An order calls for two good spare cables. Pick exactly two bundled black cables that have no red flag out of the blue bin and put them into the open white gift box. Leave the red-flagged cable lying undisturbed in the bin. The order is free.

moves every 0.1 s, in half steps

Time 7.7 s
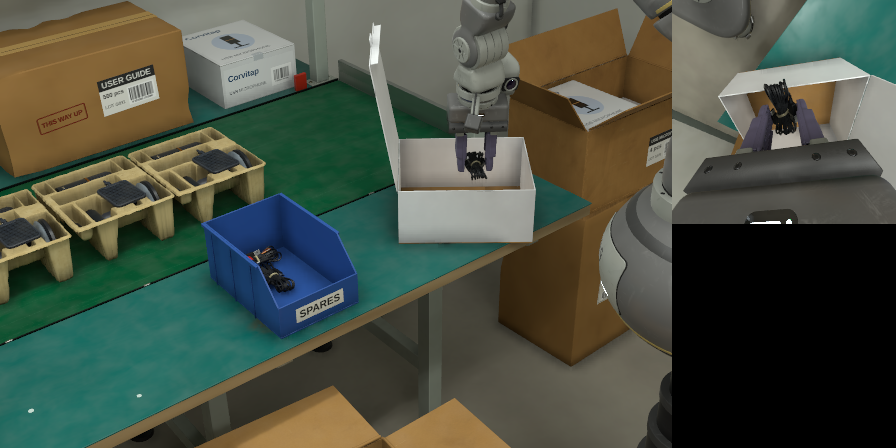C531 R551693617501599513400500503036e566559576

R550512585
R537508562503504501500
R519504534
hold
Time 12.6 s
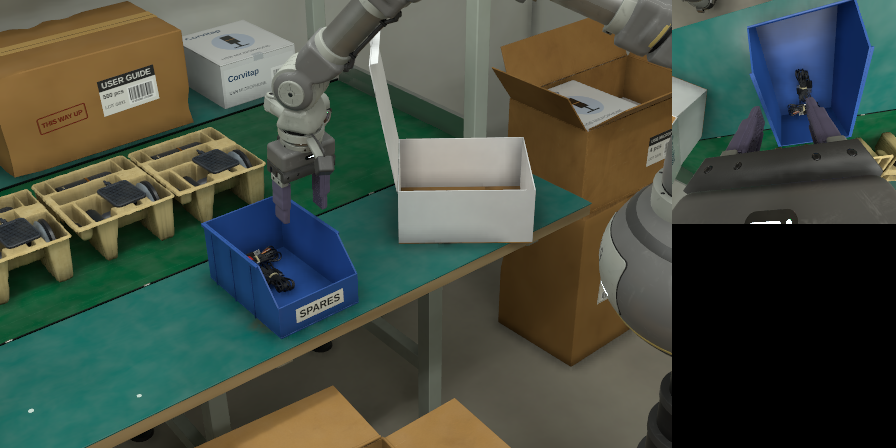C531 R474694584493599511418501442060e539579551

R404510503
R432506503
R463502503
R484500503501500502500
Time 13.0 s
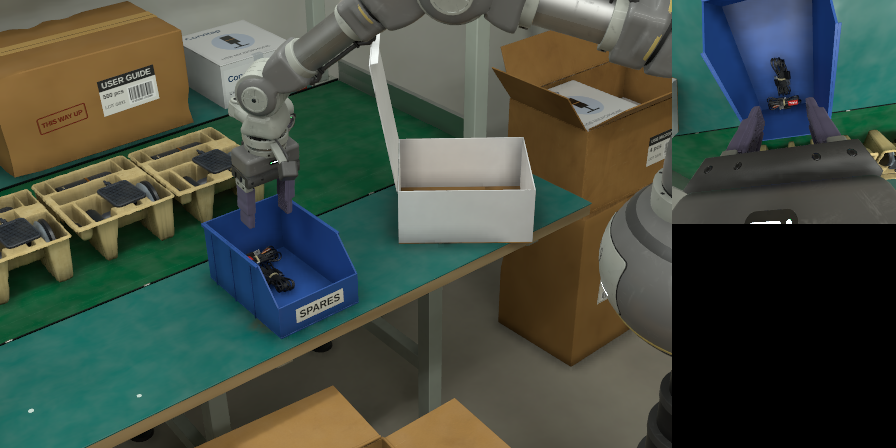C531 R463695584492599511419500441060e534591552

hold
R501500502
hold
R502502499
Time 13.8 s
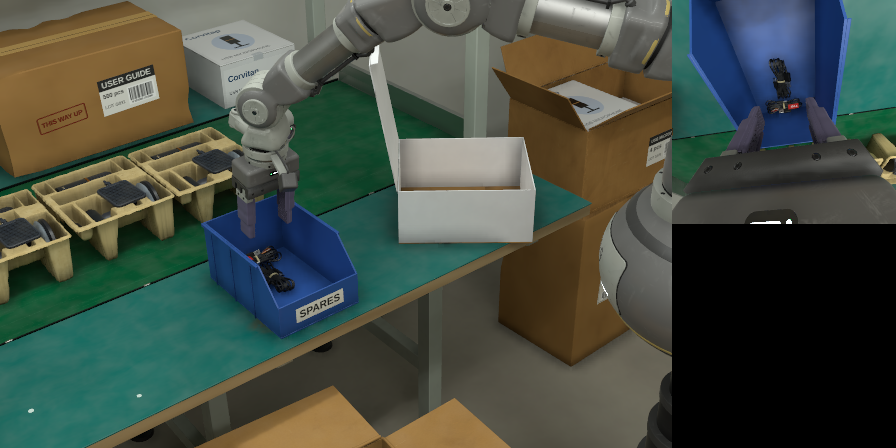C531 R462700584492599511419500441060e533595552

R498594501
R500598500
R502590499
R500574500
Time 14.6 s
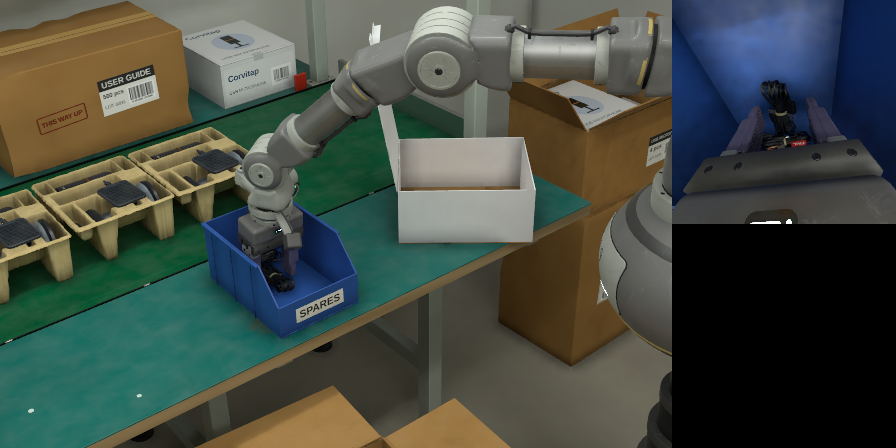C531 R462726585492599511419500441060e531617554

R500500500
R502500499500500500460
R500500500500500500460
R500500500500500500460
hold
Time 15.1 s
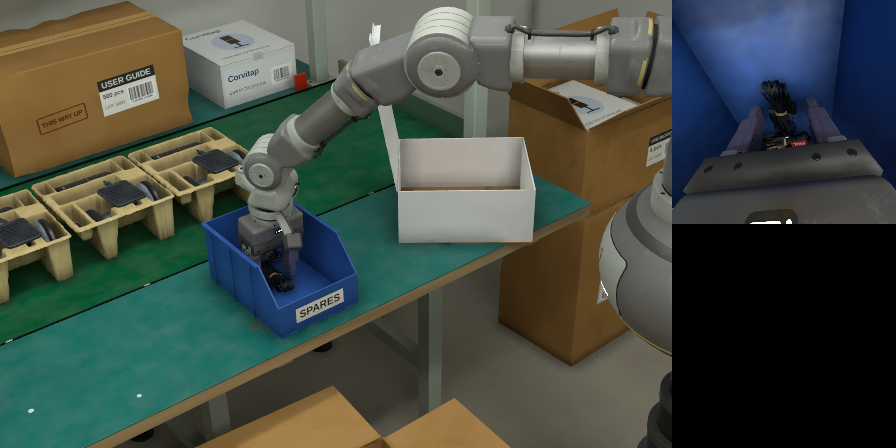C531 R462726585492599511419500441060e531617554

hold
R500500500500500500460
R500500500500500500490
R500500500500500500490
R502500499500500500490
hold
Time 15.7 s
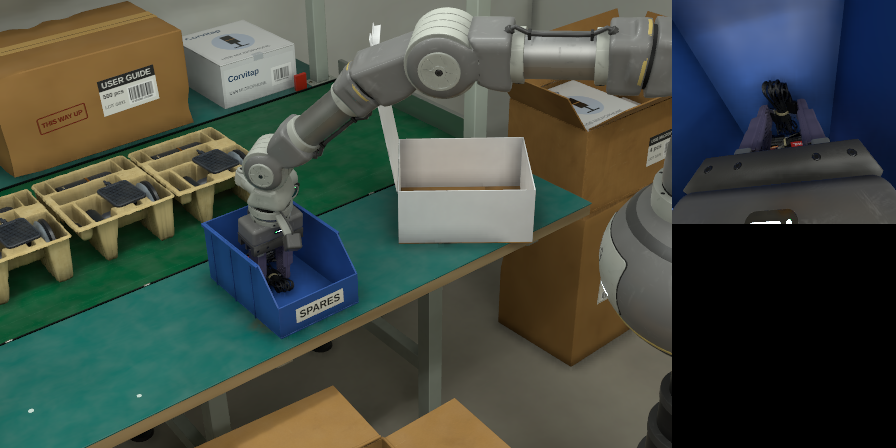C531 R462726585492599511419500441038e531617554

hold
R500500500
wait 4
R501484497
R503466497
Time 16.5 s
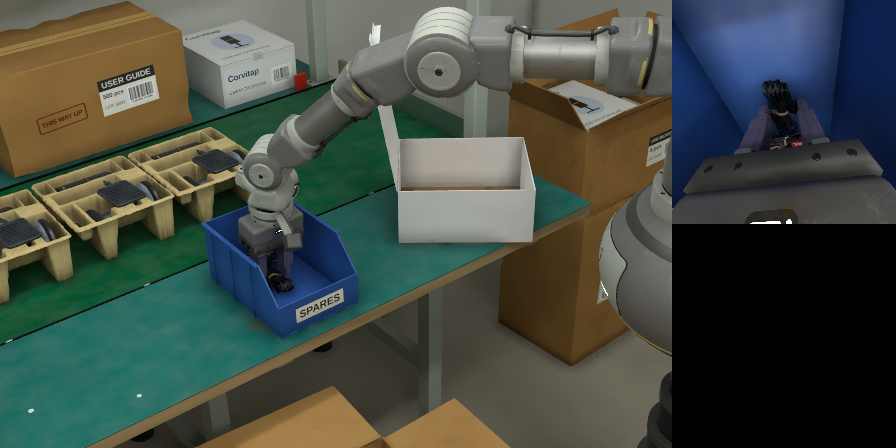C531 R462726585492599511419500441038e531617554

R503432497
R503408497
R503388497
R508380498
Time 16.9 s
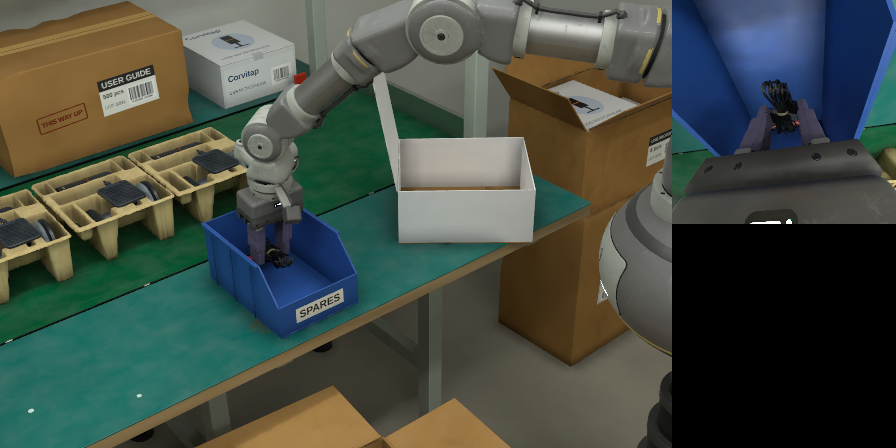C531 R463711584491599511419500441038e532603553

R524380496499502498500
R545386496499506498500
R576408494499512498500
R601434493499516498500
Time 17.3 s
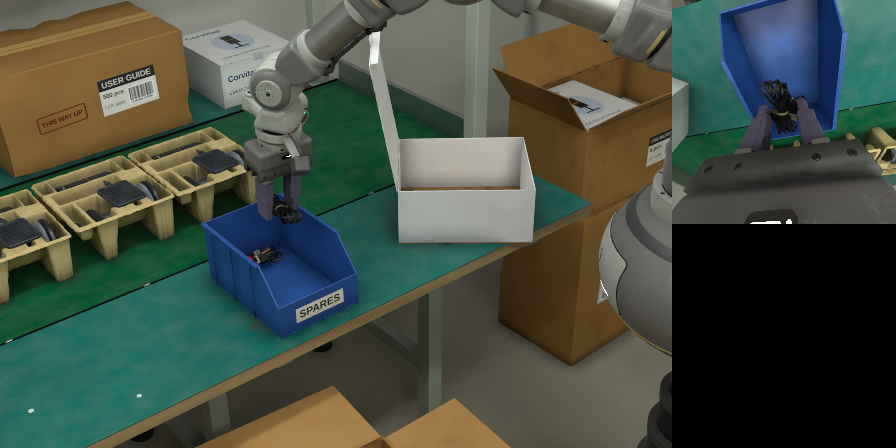C531 R470691583491599512418499443038e538582550

R617464492499520498500
R625484489499524498500
R629496488499528498500
R630502492499528498500
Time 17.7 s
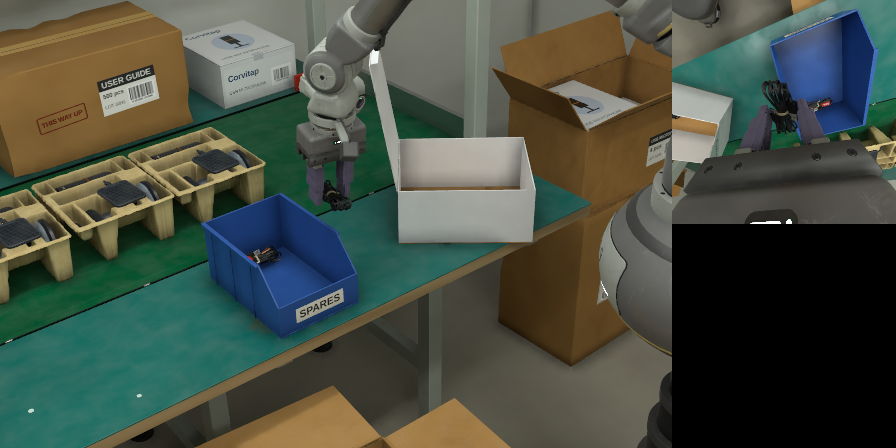C531 R491686582492599513410499456038e546566547

R630504498499528496500
R629508509499530496500
R624510527499530498500
R617512544499530498500
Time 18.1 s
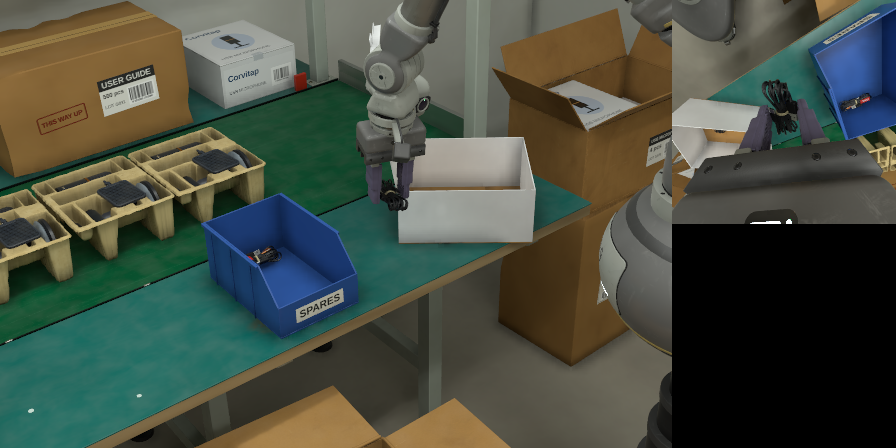C531 R514687583495599513404499473038e553558548

R606512567499528498500
R592514584499528498500
R572516599499528498500
R556516610500526500500
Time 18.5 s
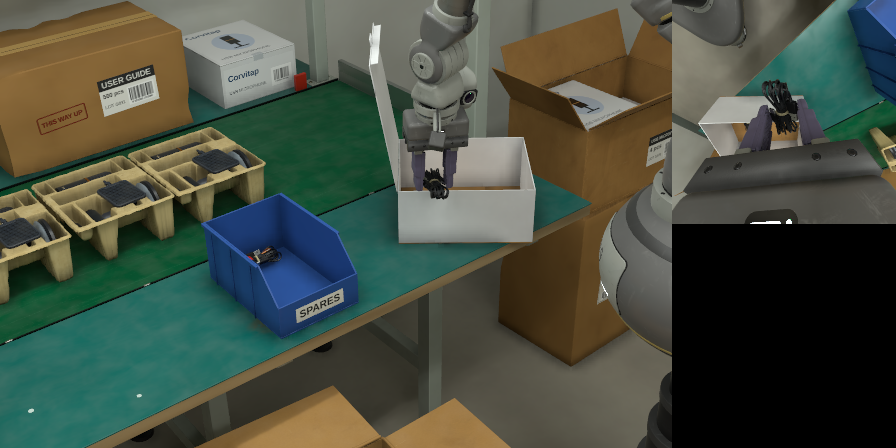C531 R532690597498599513400500490038e558557559

R542516617502524499500
R532516620502520499500
R525516618502516499500
R521514611500510500500
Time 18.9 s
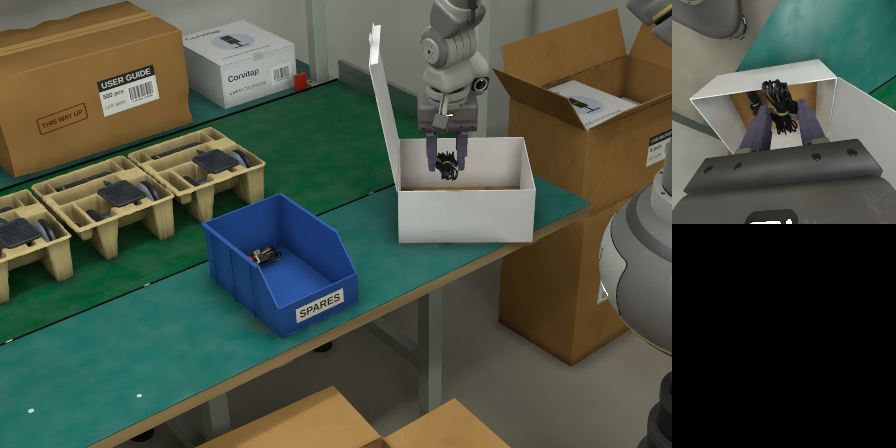C531 R538693619501599513400500504038e560563573

R519510591501506502500
R512506563
R507504534
R502502512502500499500
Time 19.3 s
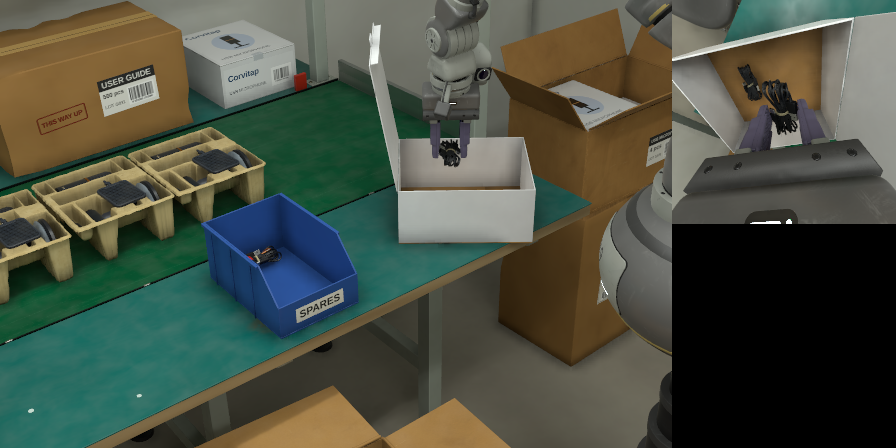C531 R541695632501599513400500507038e562567581

hold
hold
hold
R500514500
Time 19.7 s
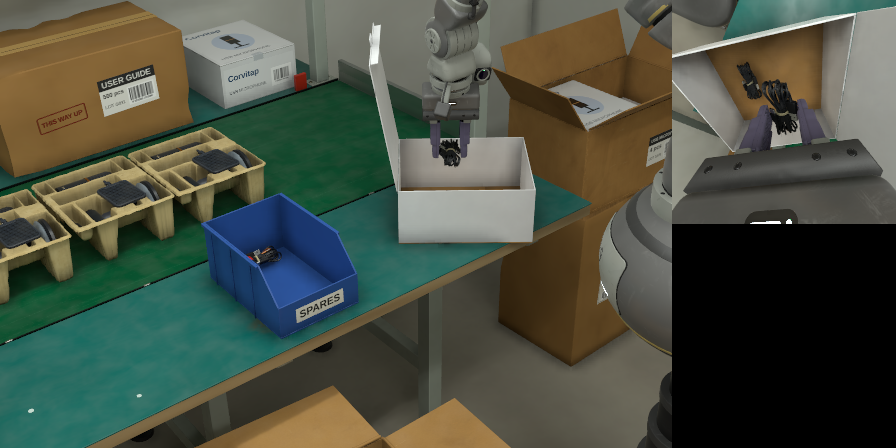C531 R541695632501599514400500507038e562567581

R499532498
R499562496
R498584494
R499600496
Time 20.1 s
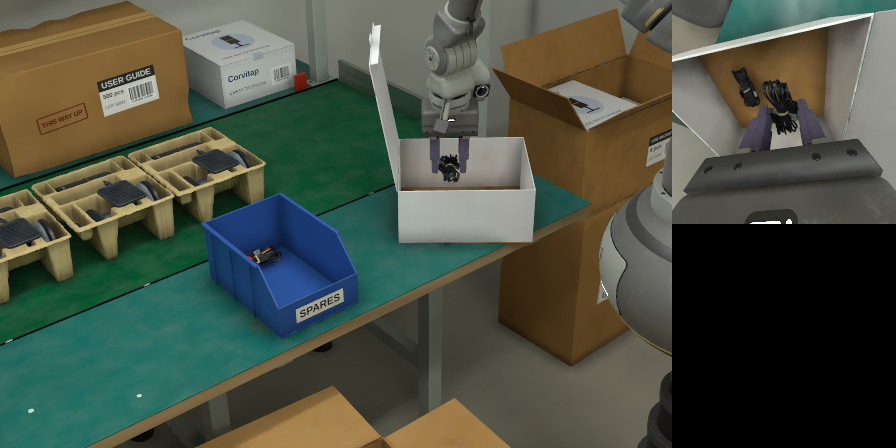C531 R540703632501599514400500507038e559574584

R499602498
R501588497
R501566497
R502546499
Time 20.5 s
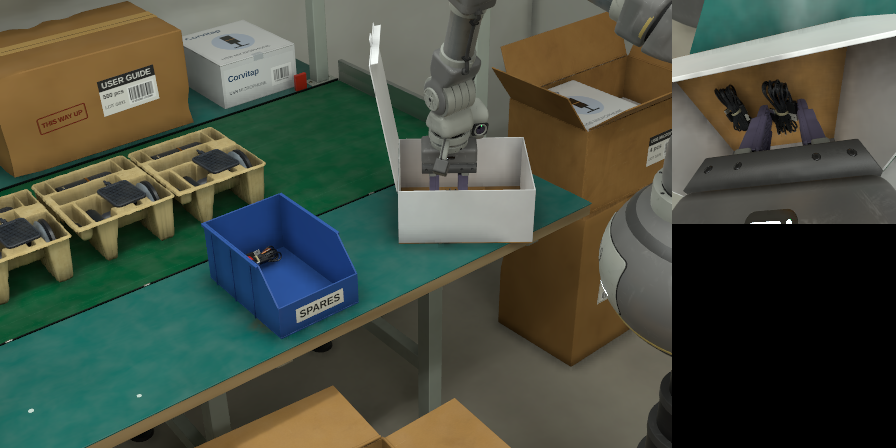C531 R540721632501599514400500507038e555587589

R502534499500498500522
R500520500
hold
hold
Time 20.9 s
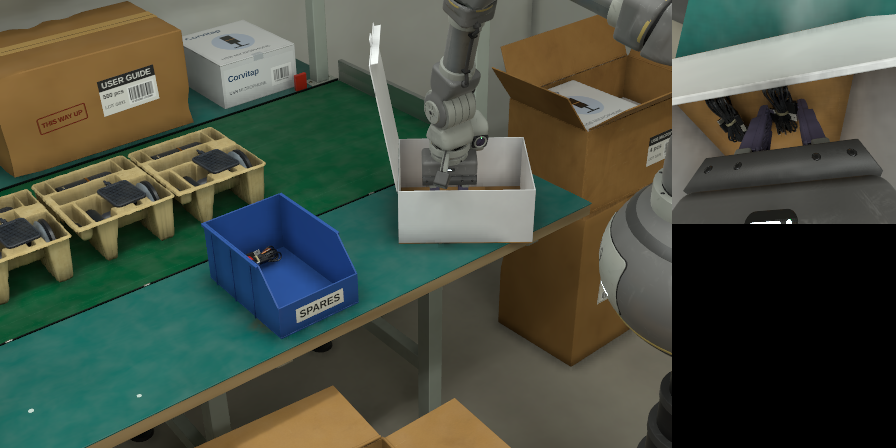C531 R540726632501599514400500506038e555591591

hold
hold
hold
hold
R500480500
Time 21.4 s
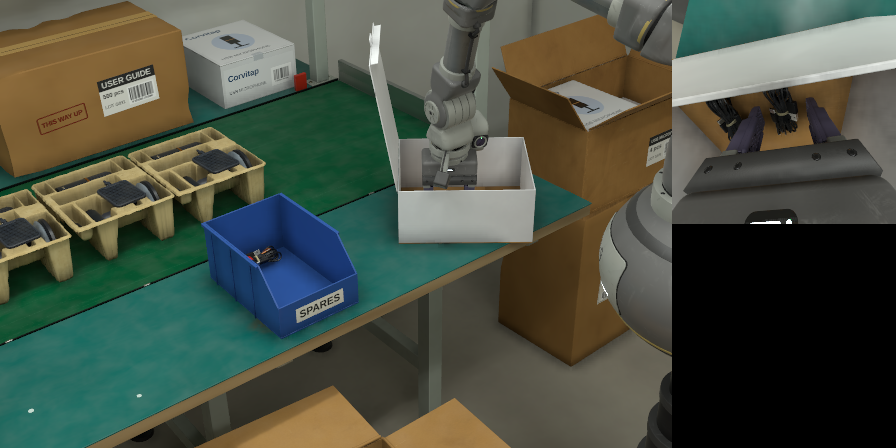C531 R540726631501599514400500506060e555591591

R500456500
R500422500
R501396497
R503378497
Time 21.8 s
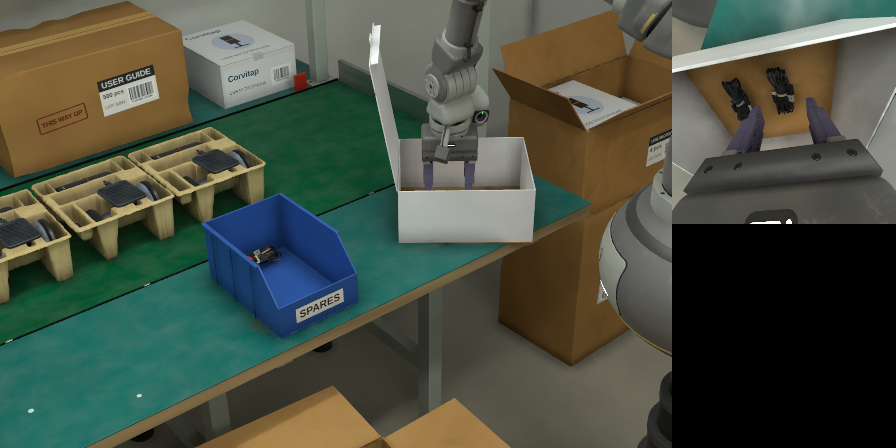C531 R540711631501599514400500506060e557581587

R508370491500502500534
R517374480
R528380464
R542392449
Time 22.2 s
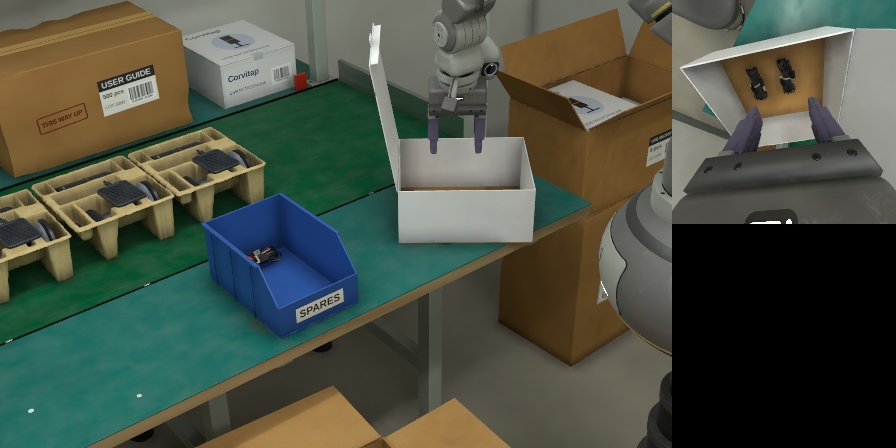C531 R544689627500599514400499506076e563562578

R549408438
R547434443
R536456455
R521478474
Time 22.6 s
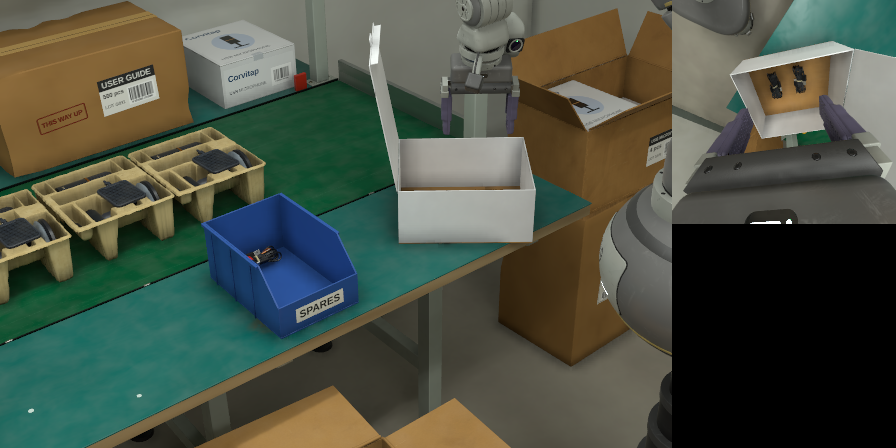C531 R551677617500599514400499506094e572549567

hold
R503498497
hold
hold
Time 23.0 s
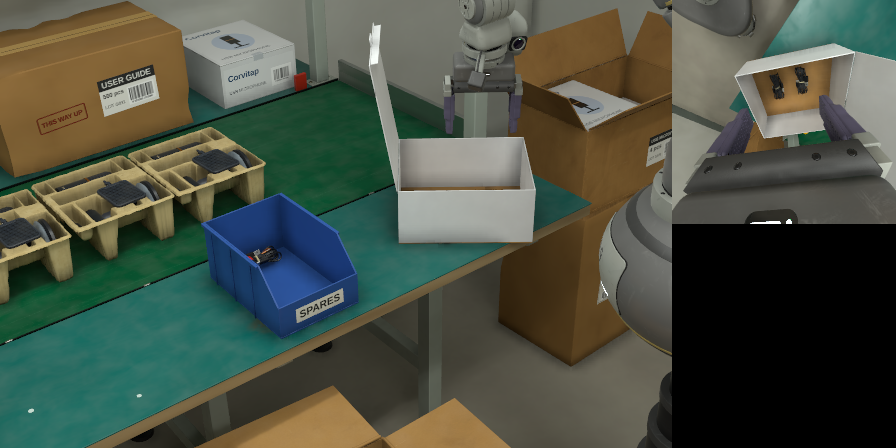C531 R552676617501599514400500506094e573548566

hold
hold
hold
hold
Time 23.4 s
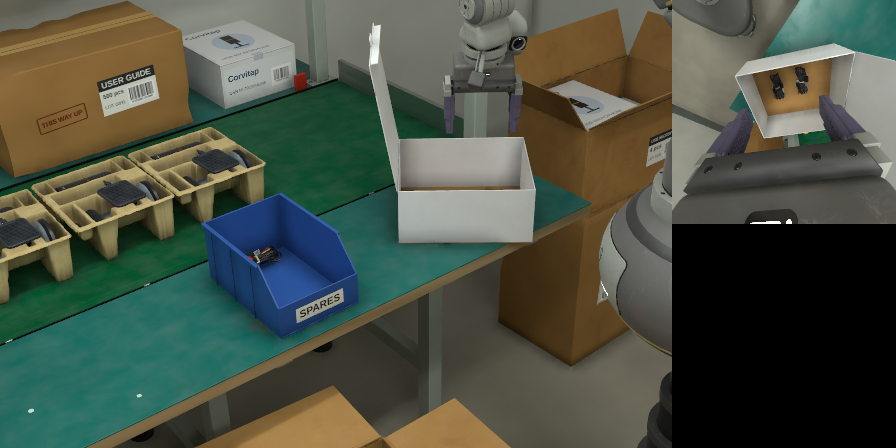C531 R552676617501599514400500506094e572548566

hold
hold
hold
hold
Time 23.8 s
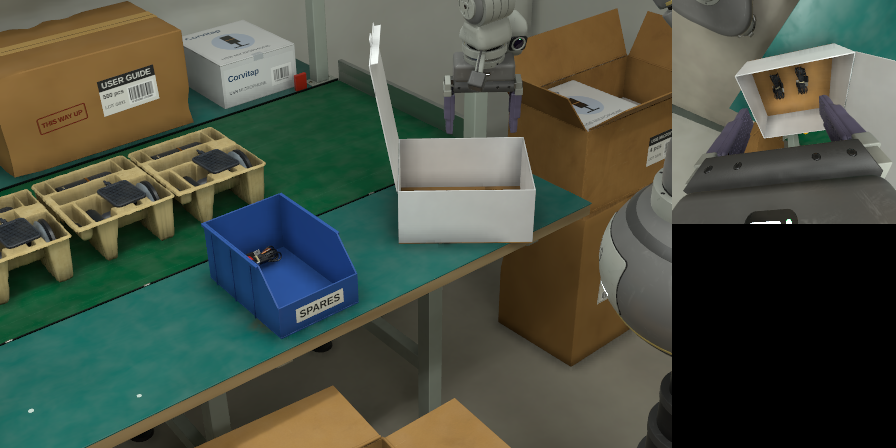C531 R552676617501599514400500506094e572548566

done
